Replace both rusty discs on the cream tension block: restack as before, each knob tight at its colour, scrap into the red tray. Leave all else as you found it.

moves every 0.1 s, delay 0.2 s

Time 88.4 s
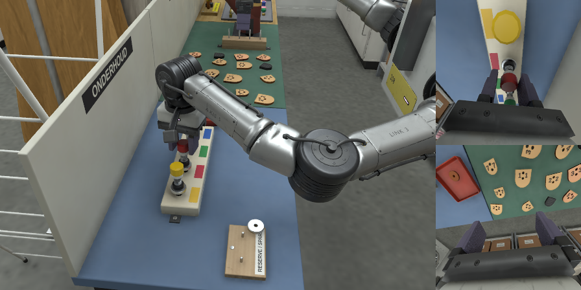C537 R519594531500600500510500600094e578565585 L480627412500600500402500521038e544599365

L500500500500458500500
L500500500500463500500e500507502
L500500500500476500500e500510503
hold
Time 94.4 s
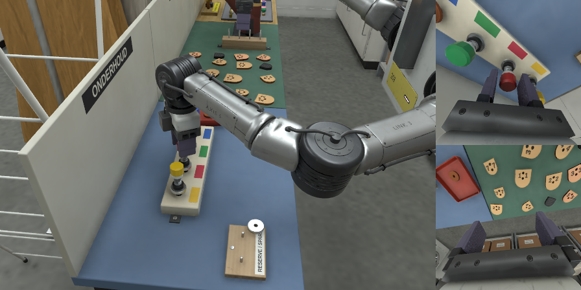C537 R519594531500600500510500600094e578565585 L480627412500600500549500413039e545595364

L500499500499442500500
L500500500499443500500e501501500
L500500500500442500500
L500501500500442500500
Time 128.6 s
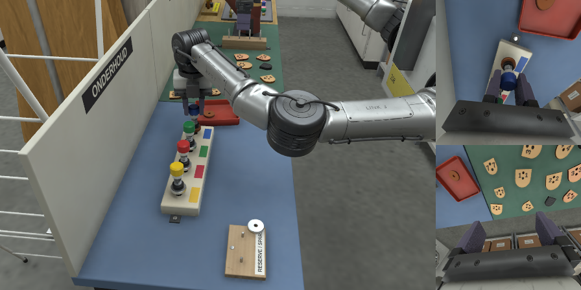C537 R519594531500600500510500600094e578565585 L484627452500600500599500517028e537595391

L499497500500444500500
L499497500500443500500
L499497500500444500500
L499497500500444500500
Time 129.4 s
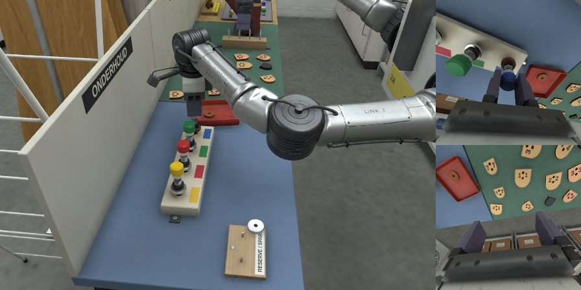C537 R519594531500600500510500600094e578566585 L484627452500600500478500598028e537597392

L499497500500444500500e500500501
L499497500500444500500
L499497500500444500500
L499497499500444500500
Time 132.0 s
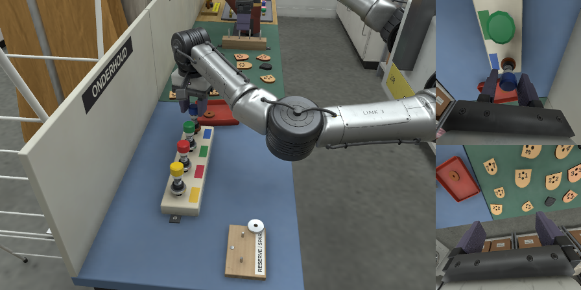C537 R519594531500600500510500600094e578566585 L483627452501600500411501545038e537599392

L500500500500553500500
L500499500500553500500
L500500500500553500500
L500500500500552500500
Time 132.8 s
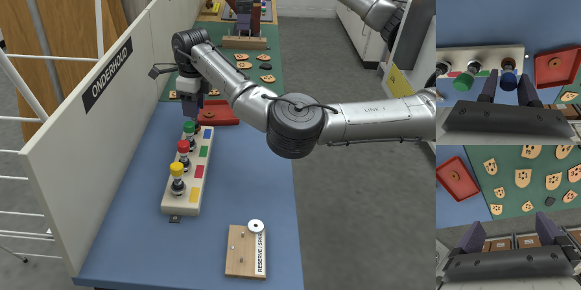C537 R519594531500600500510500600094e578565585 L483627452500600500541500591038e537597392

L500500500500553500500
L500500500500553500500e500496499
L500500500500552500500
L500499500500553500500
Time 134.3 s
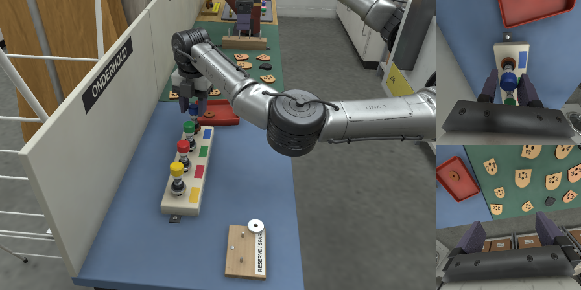C537 R519594531500600500510500600094e578565585 L483627452500600500595500468038e537594391

hold
hold
L500499500500497500500
L500498500500489500500
L500497500500478500500
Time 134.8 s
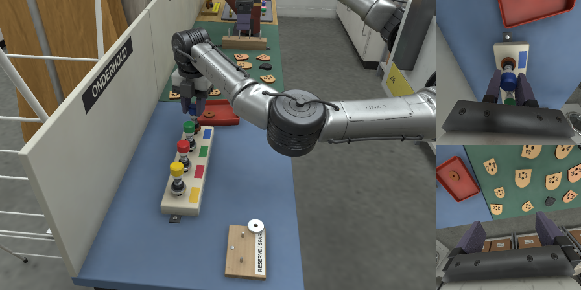C537 R519594531500600500510500600094e578565585 L483627452500600500595500468028e537594391

L500496501500462500500e500498501
L500496501500451500500e500498501
L499496501500446500500e500497501
L499496500500445500500
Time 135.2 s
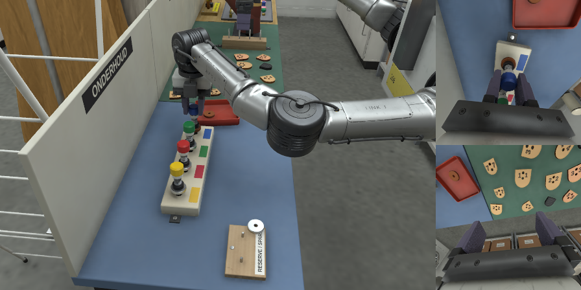C537 R519594531500600500510500600094e578565585 L484627452500600500600500500028e537595391

L499496500500445500500
L499496500500445500500
L499497500500445500500
L499497500500445500500e500499500
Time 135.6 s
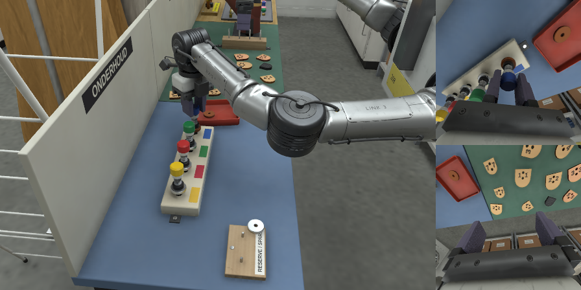C537 R520594531500600500510500600094e578565585 L484627452500600500571500571028e536595391

L499497500500445500500
L499497500500445500500
L499497500500445500500
L499497500500445500500
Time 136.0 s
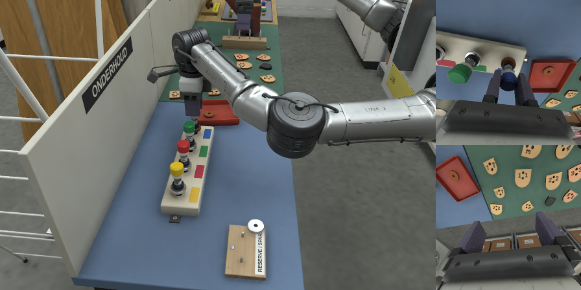C537 R519594531500600500510500600094e578566585 L484627452500600500499500600028e536596392

L499497500500445500500e500501501
L500500500500445500500
L500501500500445500500
L500501500500445500500
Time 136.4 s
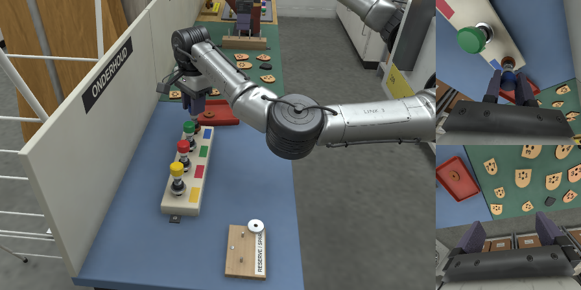C537 R519594531500600500510500600094e578566585 L483626452500600500429500570028e536598392

L500501500500445500500e500503501
L500501500500453500500
L500500499500473500500
hold
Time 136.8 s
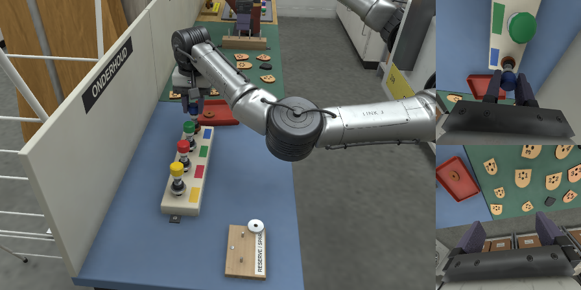C537 R519594531500600500510500600094e578565585 L483626452500600500400500498028e537599393

hold
hold
L500492500
L501486499500502500500
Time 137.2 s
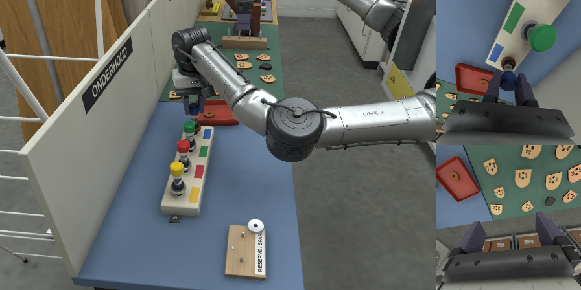C537 R519594531500600500510500600094e578565585 L483626452500600500403500475028e537600393

L509491495500512500500e501491488
L518504490500525500500e503493475
L524515486500538499500e505501470
L526520485500547499500
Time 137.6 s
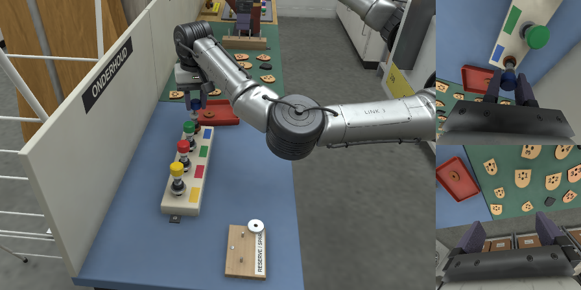C537 R519594531500600500510500600094e578565585 L486623450499600500401499486028e537597391

L525521487500552499500
L523521488500553500500
L521521489500552500500
L520522488500552500500
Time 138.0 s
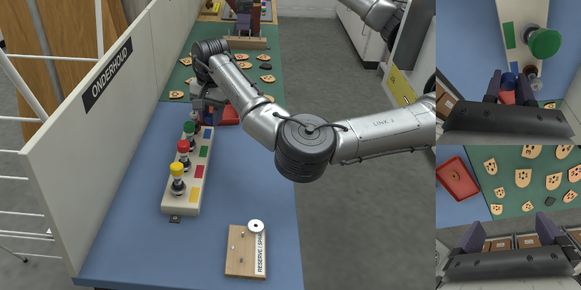C537 R519594531500600500510500600094e578565585 L496631445500600500415500552028e539600379

L520524488500552499500e509509479
L520526489500550499500e509508480
L517527491500541500500
L512527493500530500500
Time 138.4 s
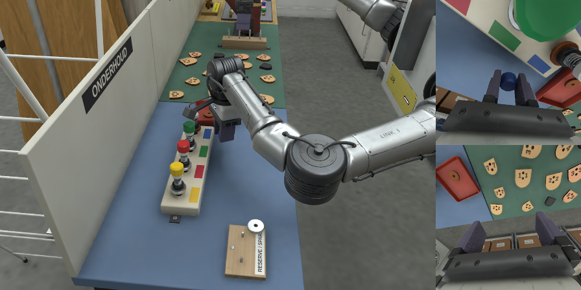C537 R519594531500600500510500600094e578565585 L505640440500600500473500596028e543605370

L506521497500516500500
L502513499500506500500
L500506500
hold
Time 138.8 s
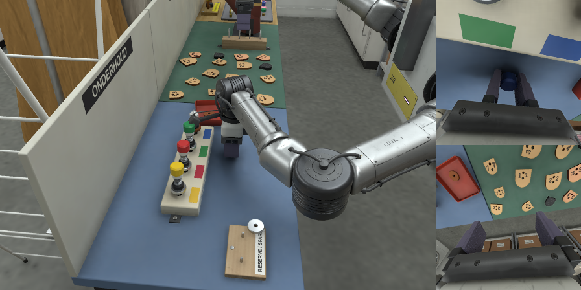C537 R519594531500600500510500600094e578565585 L509650438500600500509500600028e546610365

hold
L500501500500500500514
hold
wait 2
L500500500
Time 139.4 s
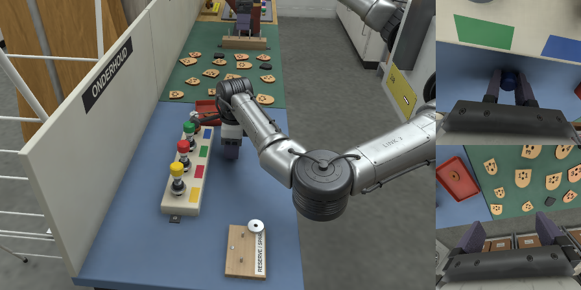C537 R519594531500600500510500600094e578565585 L509651438500600500510500599028e546610365

hold
L500498500
L500491500
L499481500
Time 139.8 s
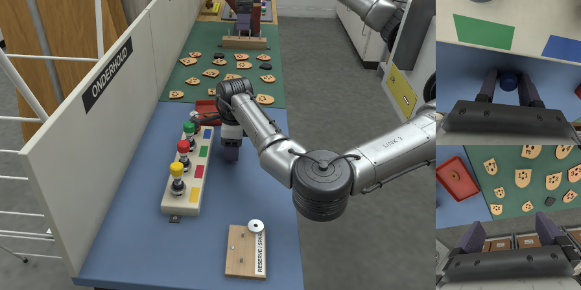C537 R519594531500600500510500600094e578565585 L509651438500600500510500600042e546610365

L497471502
L492464504
L481462511
L469463518
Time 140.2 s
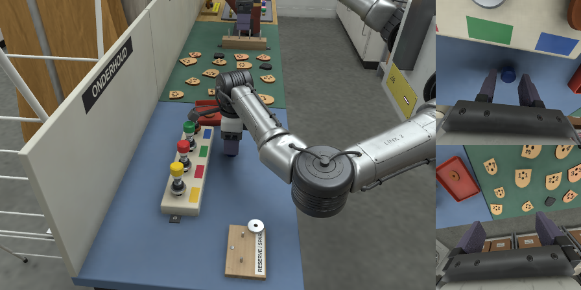C537 R519594531500600500510500600094e578565585 L509644438500600500510500600042e545607365

L461465522
L459468523e485474543
L461474522
L465482519
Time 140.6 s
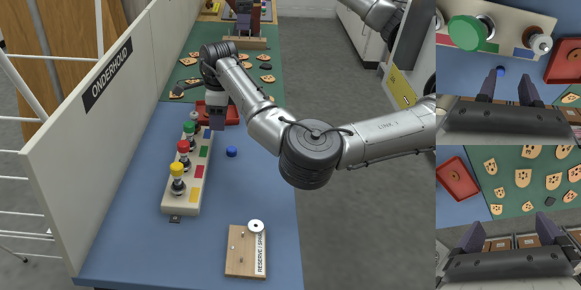C537 R519594531500600500510500600094e578565585 L497629444500600500510500600042e540599376

L478503512
L491524505
L499536500
L501536499
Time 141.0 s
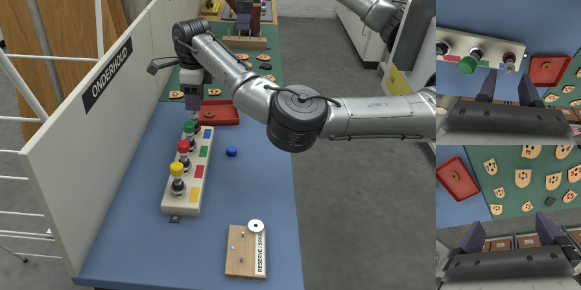C537 R519594531500600500510500600094e578566585 L484622452500600500510500600042e536592391

L500528500
L499519501
L500509500
L500503500
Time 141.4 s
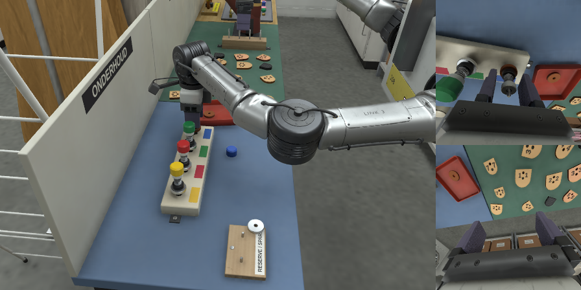C537 R519594531500600500510500600094e578566585 L484636452500600500510500600042e537600391

hold
hold
hold
L500500500500500500460
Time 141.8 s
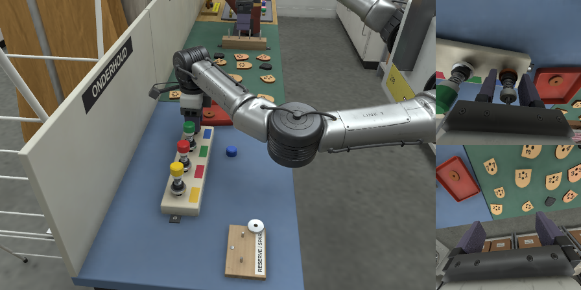C537 R519594531500600500510500600094e578566585 L483638452500600500510500600042e537601391

L500500500500500500460
L500500500500500500460
hold
L500500500500500500466
hold
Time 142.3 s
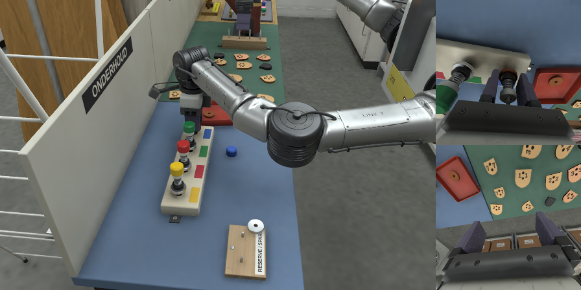C537 R519594531500600500510500600094e578566585 L483638452500600500510500600030e537601391

hold
hold
L500497500
L500493500
L500485500e500489499
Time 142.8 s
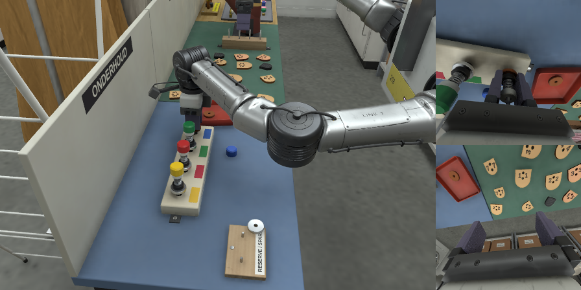C537 R519594531500600500510500600094e578566585 L483638452500600500510500600024e537601391

L500478500
L500472500
L500469500
L503470500
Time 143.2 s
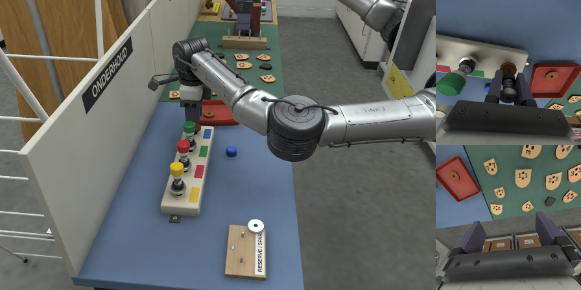C537 R519594531500600500510500600094e578565585 L483631452500600500510500600024e537597391

L508477501
L515491502
L523508503
L529522503
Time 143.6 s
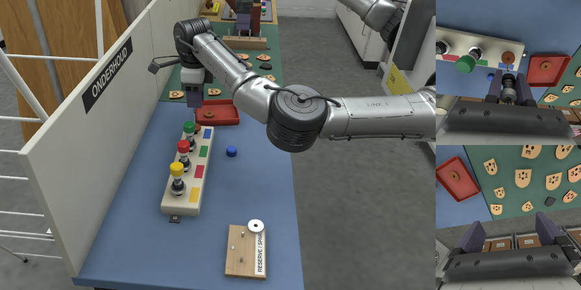C537 R519594531500600500510500600094e578565585 L486620452500600500510500600024e537592391

L532530504e504518483
L531534504e504518485
L530536504
L528536503
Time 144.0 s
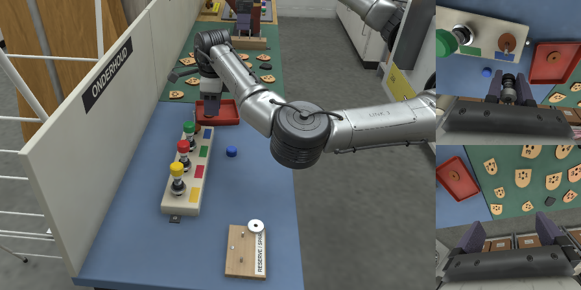C537 R519594531500600500510500600094e578565585 L498629454500600500510500600024e538597385

L525532503
L519529502
L512523502
L507518502
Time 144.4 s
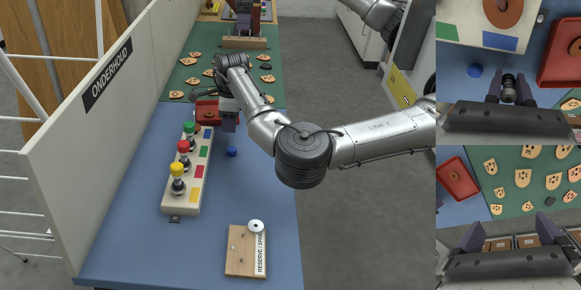C537 R519594531500600500510500600094e578565585 L509644455500600500510500600024e540606380

L502513501
L500508500
L500503500
hold
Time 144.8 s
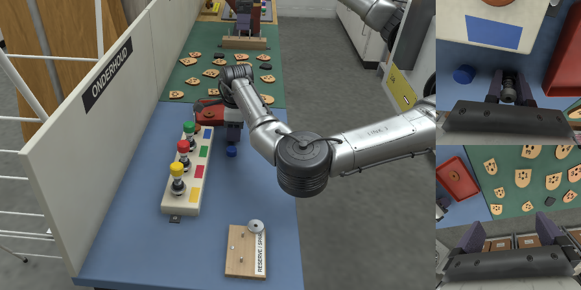C537 R519594531500600500510500600094e578565585 L511651456500600500510500600024e541611380

hold
hold
L500501500500500500525
hold
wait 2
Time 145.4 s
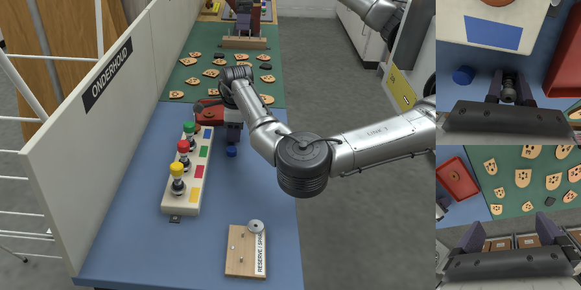C537 R519594531500600500510500600094e578565585 L511651456500600500510500600024e541611380

hold
hold
L500495500
L500488500
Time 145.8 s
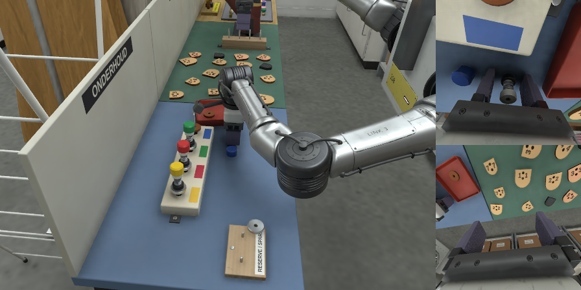C537 R519594531500600500510500600094e578565585 L511651456500600500510500600049e541611380

L500477500
L500466500
L496461499
L490462499e496477504
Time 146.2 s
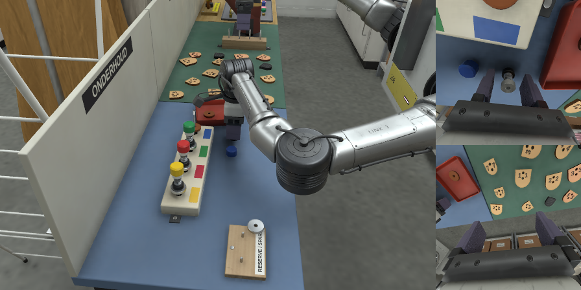C537 R519594531500600500510500600094e578565585 L511645456500600500510500600049e540609380

L478467497e496476506
L465470495
L456474494
L453476494
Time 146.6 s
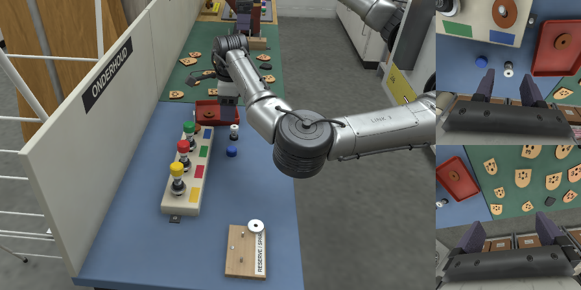C537 R519594531500600500510500600094e578565585 L505629455500600500510500600049e539600381

L458485495
L468499496
L480515497
L492527498
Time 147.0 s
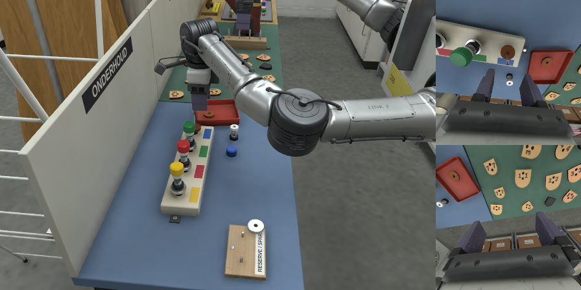C537 R519594531500600500510500600094e578565585 L487621452500600500510499600049e537593389

L499534500
L500535500
L500530500
L500521500e500506499
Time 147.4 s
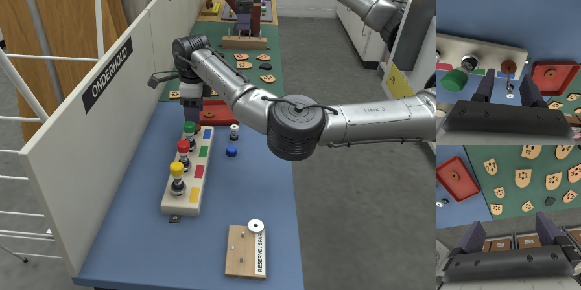C537 R519594531500600500510500600094e578566585 L484634452500600500510500600049e537599391

L500512500e500501499
Le500502500
hold
hold
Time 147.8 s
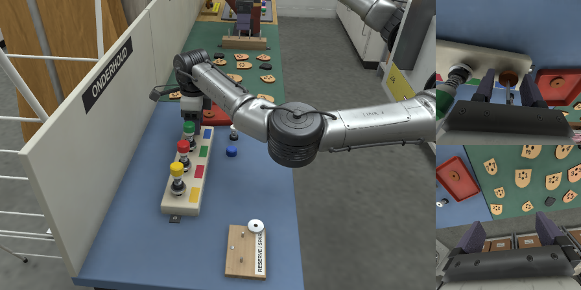C537 R519594531500600500510500600094e578565585 L484640452500600500510500600049e537601390

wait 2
L500500500500500500460
L500500500500500500460
L500500500500500500460
hold
L500500500500500500460
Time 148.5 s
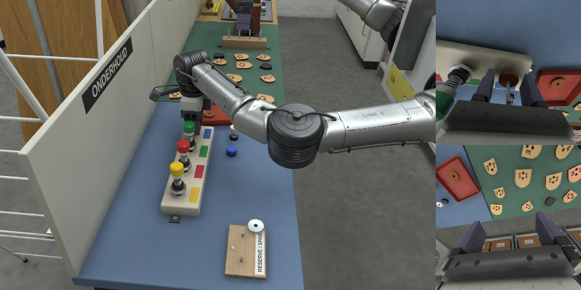C537 R519594531500600500510500600094e578565585 L484640452500600500510500600049e537602390

L500500500500500500465
hold
hold
L500496500
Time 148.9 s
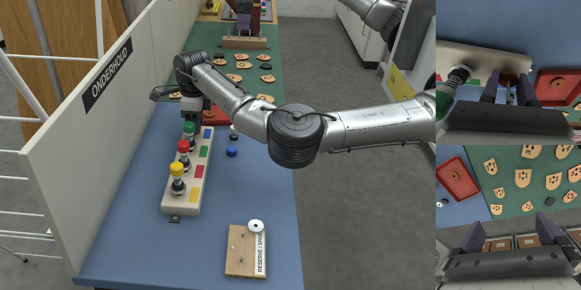C537 R519594531500600500510500600094e578565585 L484640452500600500510500600034e537602390

L500488500
L500478500
L500470500
L500466500
L500466500
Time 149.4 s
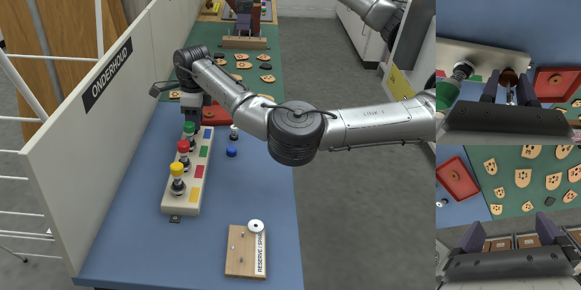C537 R519594531500600500510500600094e578565585 L484636452500600500510500600034e537599390

L504474508500499500500
L513490521500497500500e498494511
L521505533500496499500e498500516
L526514540500494500500
